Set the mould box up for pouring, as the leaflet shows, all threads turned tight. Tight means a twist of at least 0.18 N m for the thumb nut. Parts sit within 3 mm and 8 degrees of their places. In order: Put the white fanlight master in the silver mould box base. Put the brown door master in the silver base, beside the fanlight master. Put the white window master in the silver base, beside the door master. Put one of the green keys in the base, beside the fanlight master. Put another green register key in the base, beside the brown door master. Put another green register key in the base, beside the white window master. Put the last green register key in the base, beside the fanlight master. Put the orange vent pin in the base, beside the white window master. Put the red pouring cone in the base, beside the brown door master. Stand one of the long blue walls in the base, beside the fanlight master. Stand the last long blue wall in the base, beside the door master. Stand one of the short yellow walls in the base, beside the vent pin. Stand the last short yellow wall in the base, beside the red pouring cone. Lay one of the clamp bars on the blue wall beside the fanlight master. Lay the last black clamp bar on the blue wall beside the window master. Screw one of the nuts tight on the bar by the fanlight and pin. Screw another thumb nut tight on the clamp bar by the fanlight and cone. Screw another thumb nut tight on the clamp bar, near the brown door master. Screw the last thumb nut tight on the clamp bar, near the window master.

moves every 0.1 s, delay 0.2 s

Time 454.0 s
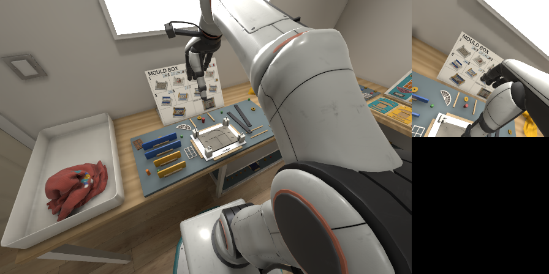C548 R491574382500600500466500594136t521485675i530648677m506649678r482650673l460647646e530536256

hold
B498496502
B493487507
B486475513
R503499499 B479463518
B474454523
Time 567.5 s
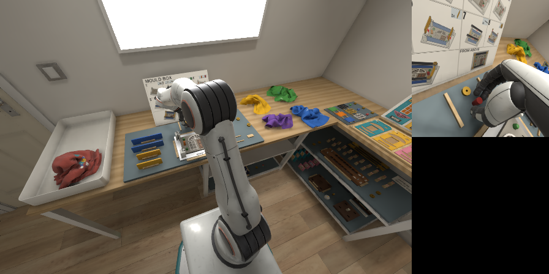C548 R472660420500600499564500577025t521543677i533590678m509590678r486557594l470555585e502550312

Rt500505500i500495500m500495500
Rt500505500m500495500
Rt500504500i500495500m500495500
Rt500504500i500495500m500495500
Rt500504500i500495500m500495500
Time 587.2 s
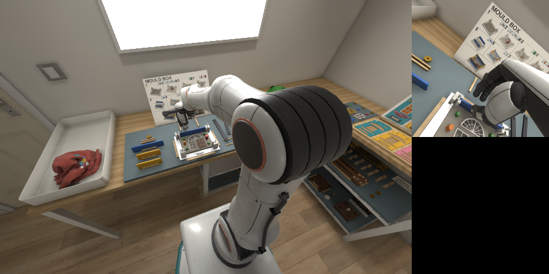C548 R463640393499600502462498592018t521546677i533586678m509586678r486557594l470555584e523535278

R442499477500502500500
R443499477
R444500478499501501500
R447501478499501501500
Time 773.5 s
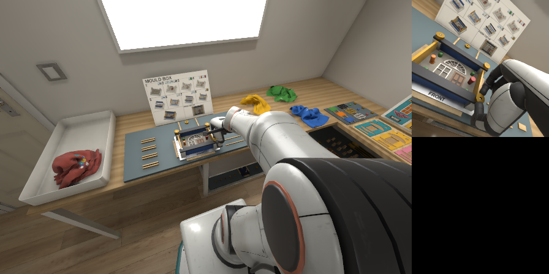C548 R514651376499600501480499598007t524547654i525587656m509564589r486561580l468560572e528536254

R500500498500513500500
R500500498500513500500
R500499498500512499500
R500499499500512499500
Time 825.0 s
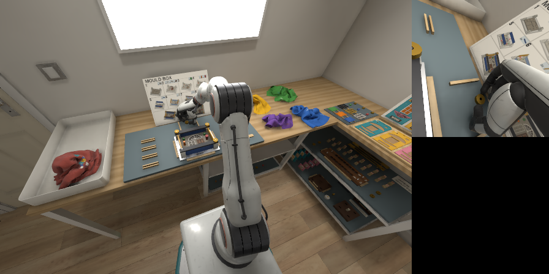C548 R468668431500600501410499543017t524539654i524593656m509562605r486557594l470555585e517559329

hold
R501500499
Rt501503500i500498501
Rt500505500i500496501
hold
Rt500503500i501495500
Ri501495500
Rt500502500i500495500
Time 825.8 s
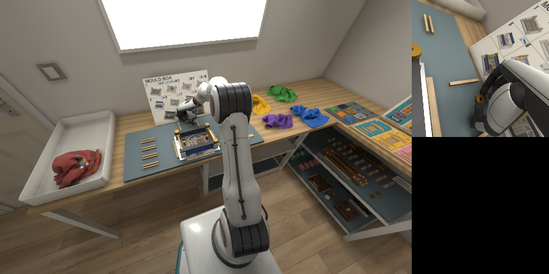C548 R468668431500600501410499543010t524544654i525590657m509562605r486557594l470555585e517559329

R501500499t500497500i500495500
Rt500499499i500499499r500500499
Rt501502499i501497498m500500496r500500496l501501497
Rt501504499m500499495l501501496
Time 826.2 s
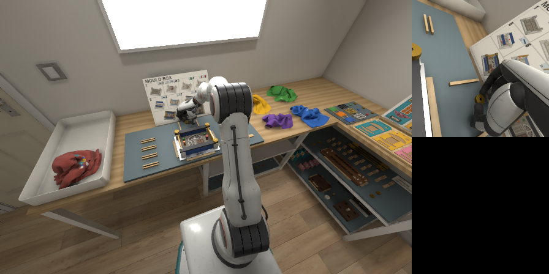C548 R468668431500600501410499543010t524543654i525587657m509562605r486557594l470555585e517559329

Rt500504499r500500496
Rm500500495r500500496l501501496
Ri500497500m500500495r500500496
Rr500501496l500501497
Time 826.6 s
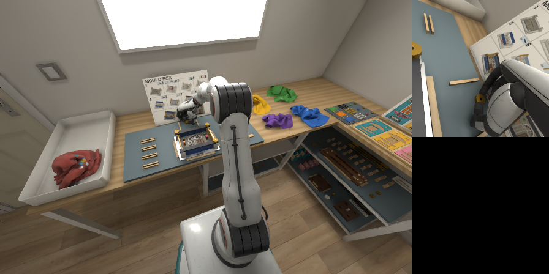C548 R468668431500600501410500543008t524545654i525587656m509561598r486557588l470557579e517559329

Rm500500496r500501496l500501497
R501498499
R501488499t501504499i501497499m500501497r499501497l500501497
R500475499
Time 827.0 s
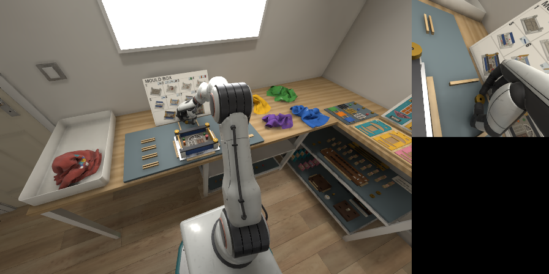C548 R468668431500600501410500543008t524545654i525587657m509561594r486558584l470558576e517559329

R499467498500499500500i500496498m500502498r499502498
R497466495500498500500
R495468491500496500500
R492469486500494500500
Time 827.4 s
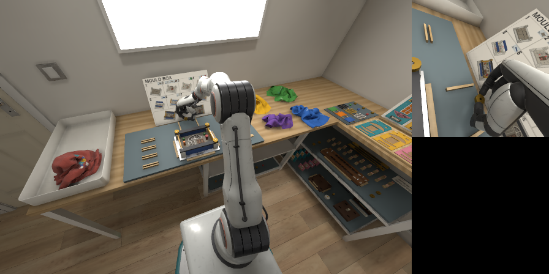C548 R467656430500600501409499542008t525545654i525586656m509563591r485559582l469559574e518555325

R488472477500491500500
R482475468499487500500
R476484458499482500500
R472492450499478500500
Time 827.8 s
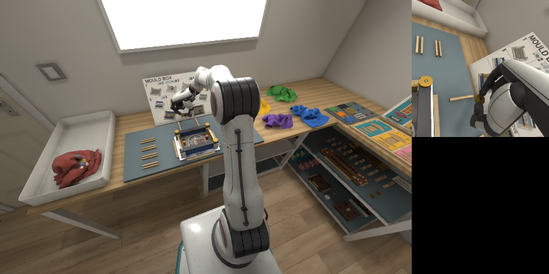C548 R461643419500600502403499526009t525545654i525586656m509564591r485560582l469559574e517550319

R475498444499476500500
R482499441498476500500
R495499440498476500500
R506499439498475500500
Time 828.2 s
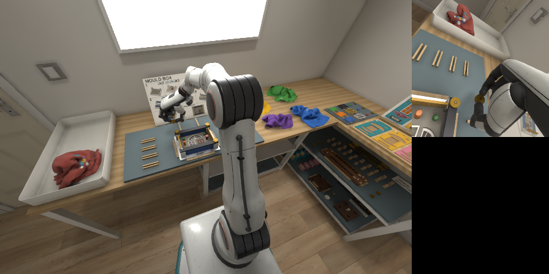C548 R452642398500600502400500496009t525545654i525586656m509564591r485560582l469559574e515546310

R514500439498476500500
R519500441498477500500
R522500441497476500500
R523500446497475499500
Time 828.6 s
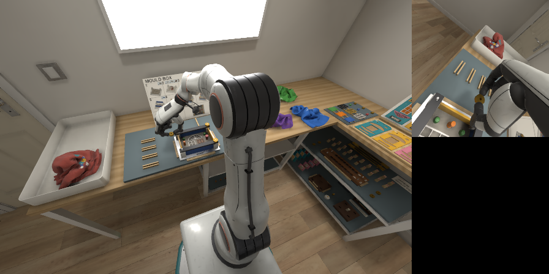C548 R457642372499600503408500461009t525545654i525586656m509564591r485560582l469559574e518540298

R525501467497474499500
R525502492498474499500
R518511507497482498500
R509517510497491498500
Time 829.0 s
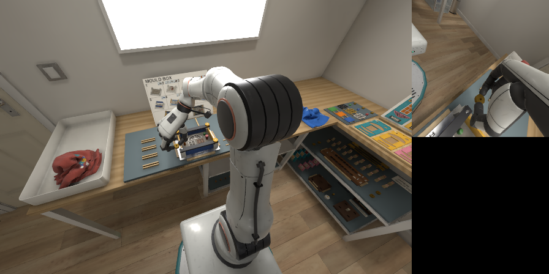C548 R468643358498600502432500427009t525545654i525586656m509564591r485560582l469559574e519539294

R504513506
R502504501
hold
hold
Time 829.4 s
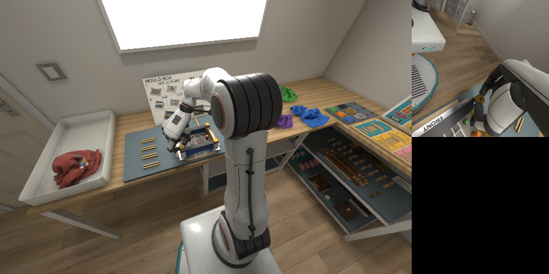C548 R469647360499600500435499424009t525545654i525586656m509564591r485560582l469559574e517541301

R501502500501500500500
R500505500502500501500t499504499i501496499
R500505499
R501504499
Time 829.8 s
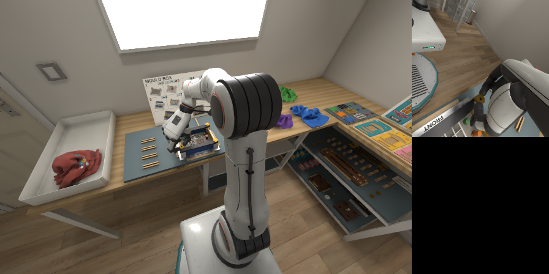C548 R469649361499600501435500424008t524545654i525586657m509564591r485560582l469559574e517541300

R501502499
hold
hold
R501500499i501495498
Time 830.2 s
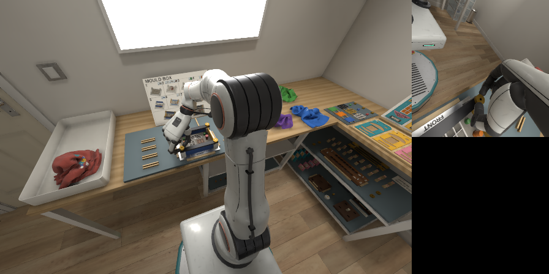C548 R469650360499600501435500424008t524545654i525586657m509564591r485560582l469559574e517541301

R501502499t501506498i501494497m500500499r500501499l500500499
R500503500r500501498
R500502500500504500500i501494497m500500498
R501500500501524500500r500501499l501501499
R502500500501545500500r500501499
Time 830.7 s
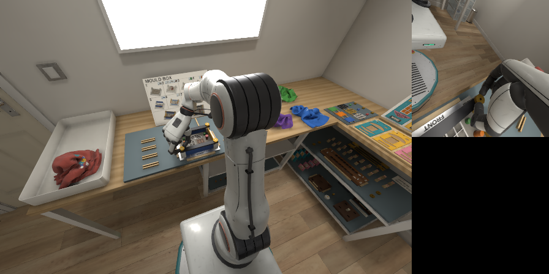C548 R469651360499600501430500429008t524545654i526586656m509564590r486560580l469559573e517541301

R502499500501555500500
R502499500501556501500
R503499499501549501500
R502499499501542501500
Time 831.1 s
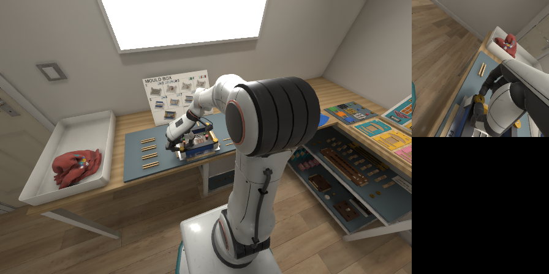C548 R469651361501600501401501490008t524545654i526585656m509564589r486561580l469560572e524536283

R502499499502538500500
R501499499502530500500
R500499499502522500500
R501500499501518500500
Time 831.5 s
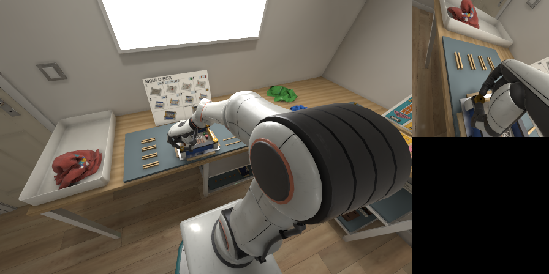C548 R470651361501600500411501545008t524545654i526586656m509564589r486561580l469560572e528535266

R501500499501516500500
R501500499501516500500
R501500499501517499500
R501500499501517499500
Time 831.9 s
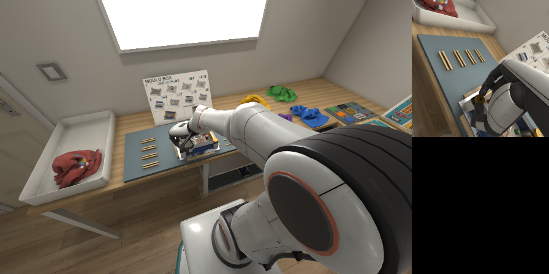C548 R471651361501600500425501567008t524545654i526586656m509564589r486561580l469560572e531535260

R501500499501515500500
R501500499500514500500
R500500499500513499500
R501500499500513499500
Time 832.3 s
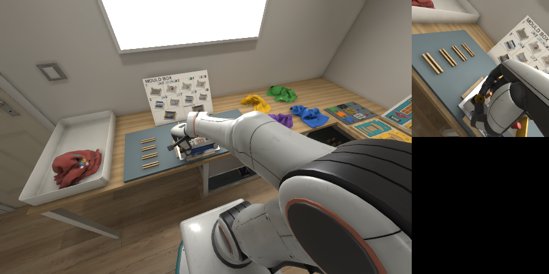C548 R470651361501600500445500584008t524545654i526586656m509564589r486561580l469560572e534536257

R501500499501513499500
R501500499501514499500
R501500499500514500500
R501500499500513500500
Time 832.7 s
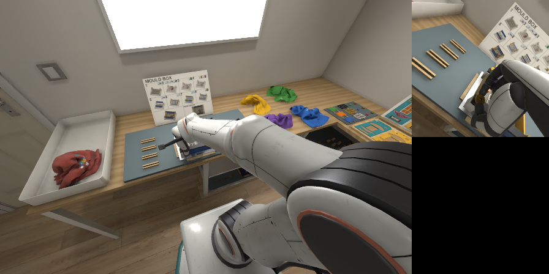C548 R470651361501600500460500592008t523545654i526586656m509564589r486561580l469560572e536536256

R501500499500515499500
R500500499500520499500
R500500499500524499500
R501499499501525499500t502506498i500494498
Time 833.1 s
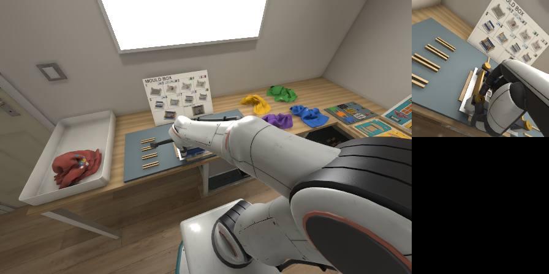C548 R470651360500600499488501599008t523546654i526586656m509564589r486561580l469560572e536536258

R500499499501525499500
R500500499500532499500
R500500499499542499500
R500500499499550499500
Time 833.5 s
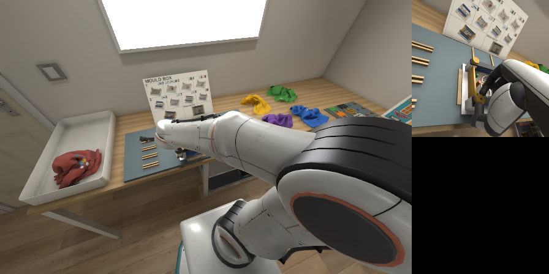C548 R470651360500600500525500597008t524546654i525586657m509564589r486561580l469560572e532535265

R499500498500556499500
R499500498499558499500
R499501498498557499500
R498501499498559499500
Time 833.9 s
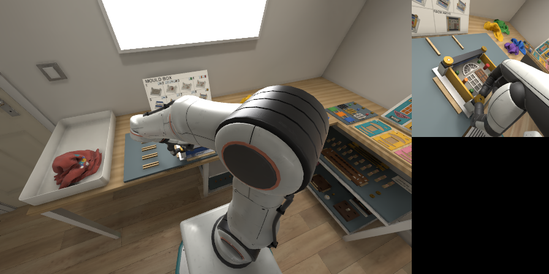C548 R470651359499600501592501540008t524546654i525586657m509564589r486561580l469560572e514536280

R498500499498558499500
R498501499498558500500
R498501500499558500500
R499500500499559501500
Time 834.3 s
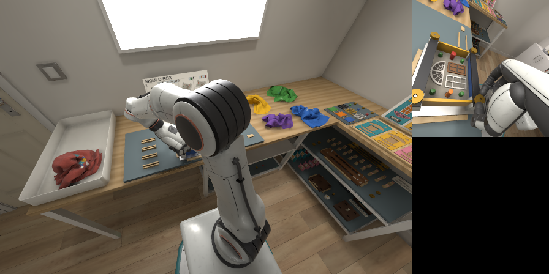C548 R470651359500600501594500466008t524546654i525586657m509564589r486561580l469560572e501543297

R499500501499558501500
R499500501499559502500t501503499i501496499
R500500501499557502500t500501500i500499500
R500499501499537502500t500499500i500501500
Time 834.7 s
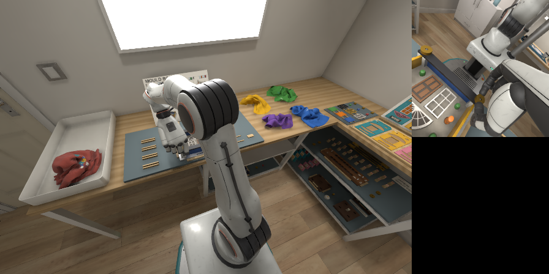C548 R469651360502600501524501403008t525545654i525586657m509564589r486561580l469560572e503547308

R501498499499491502500t500499500i500502500
R501498497499455502500t500498500i500502500
R501498497500443501500t500497500i500503500
R501499498500441500500t499496500i499504500
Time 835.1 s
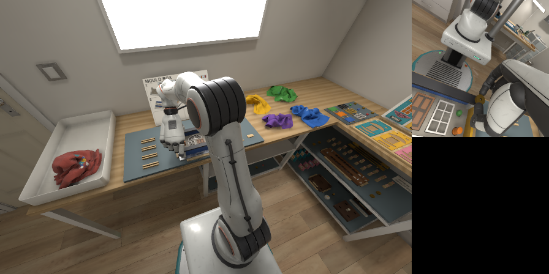C548 R469651359500600500533500406011t525544655i525588657m509564589r486561580l469560572e504547308

R501499498500441499500t500496500
R501499499500442499500t500499500m500499506r500497504l501497503
R502498499500442499500m500498510r500496505l500498503
R503498499500441499500m500498511r501498508l500497508
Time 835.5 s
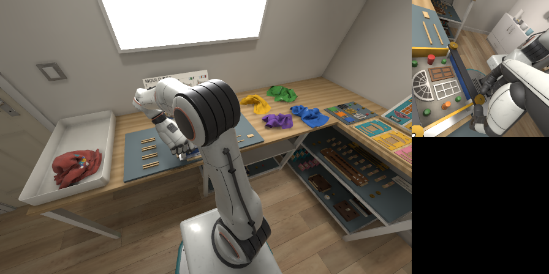C548 R470651359499600500597501476016t524540654i524592657m509563593r486559582l469558574e502543298

R502498500500441499500m500500508r501499505l500499505
R502498500500442499500m500500506r500500504
R502498500501442500500r499500503l501500502
R502499500501443501500r499500503l501500502
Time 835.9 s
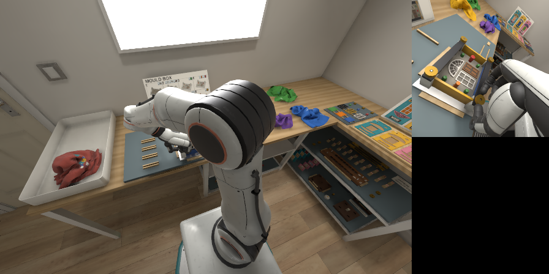C548 R470651360501600498581501559015t524540654i524592657m509561604r486557588l469556580e513537282

R501499500501446501500r500500503l501500502
R501498500501451500500m499501501r500500503l500500502
R502498500501461500500r500500503l500500502
R502499500501471501500l500500502
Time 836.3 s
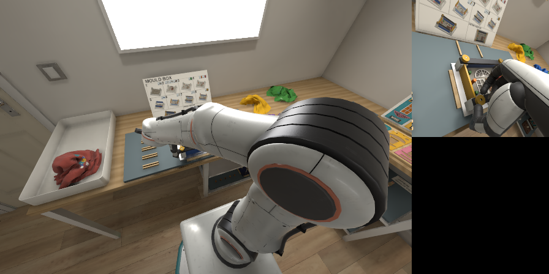C548 R470651360501600499524501597015t524540654i524593657m509561605r486557592l470556582e531535266

R501499500500476501500l501499502
R501499500500477501500
R501499501500478501500
R501499501500481501500
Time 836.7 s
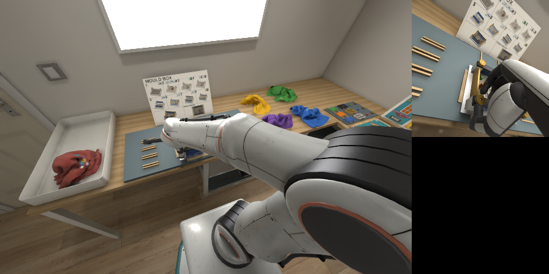C548 R470651360501600499485501599015t524540654i524593657m508562605r486557594l470555585e536536259

R501499501501485501500
R501499500501486501500
R501499500500486501500
R500499501499487501500
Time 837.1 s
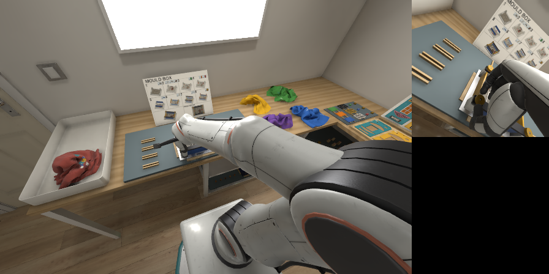C548 R470651360501600500458500591015t524540654i524593657m508562605r486557594l470555585e536536256

R500500501499487500500
R500500501500486500500
R500499500500486501500
R500499500500485501500
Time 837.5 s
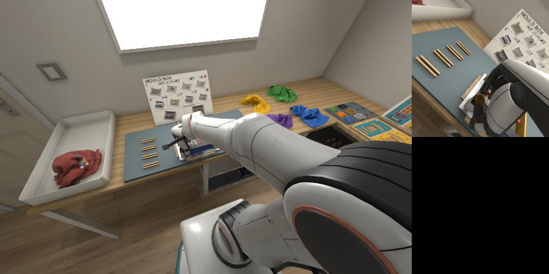C548 R470651361501600500443501582015t524540654i524593657m508562605r486557594l470555585e534536257

R500499500500484501500
R500500500500483501500
R500500501500483501500
R500500501500483500500
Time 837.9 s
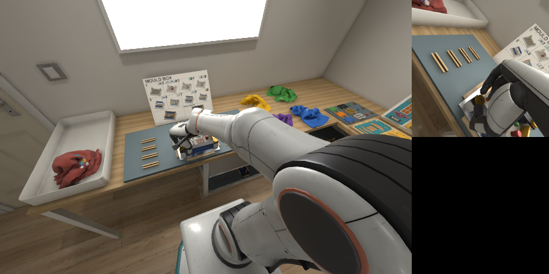C548 R470651361501600501425500566015t524540654i524593657m508562605r486557594l470555585e531535259

R500499500500483500500
R500500500499481500500
R501500500499473500500
R500500500499465500500
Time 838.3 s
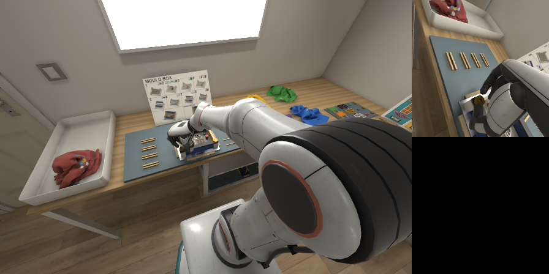C548 R470651361501600501408501539015t524540654i524593657m508562605r486557594l470555585e529535266

R500500500499460500500t500502500i500498499
R500501500499454500500i500497499m500500499r500500499l500500499
R500501500499447500500t500502500i500498500m500500501r499500500
R499501499498444499500i500498499m501500500r500500499
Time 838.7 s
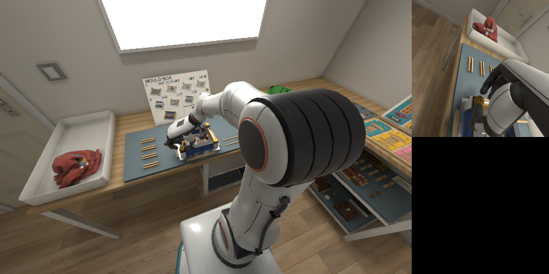C548 R469650361500600502403501476013t524542654i524591656m508562604r486557594l470555584e524536282

R500501498498447499500t500503499i500496499m500500497r500500497l501501498
R500501499498466499500t500504498i501495498m500500495r500500496l501501496
R501501500498488499500t500502499i500497499m500500495r500500496
R501500499t500499501i500502501m500500503r500500503l500500502
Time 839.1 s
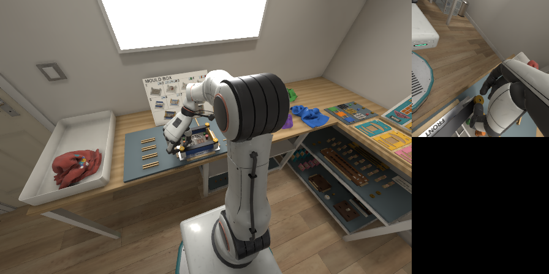C548 R469650360499600502435501424009t525544653i525587655m509562601r486557590l470556581e517541300

Rt500498502m500500503r500500503l500500503
Rt500498502m500500503r500500503
Rt500498501m500500502r500500501l500499501
hold
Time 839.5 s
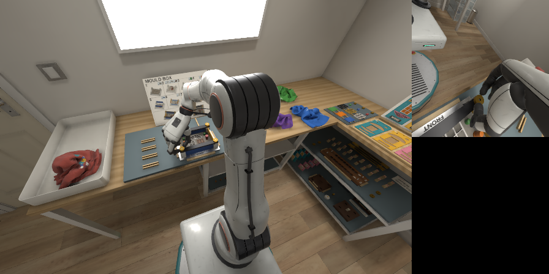C548 R469651360500600500435500424012t524542655i525590657m509561604r486557593l469556584e517541301

R502500499
Rt500501499
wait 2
Rt500505500i500495500
hold
Rt500499500i500495500
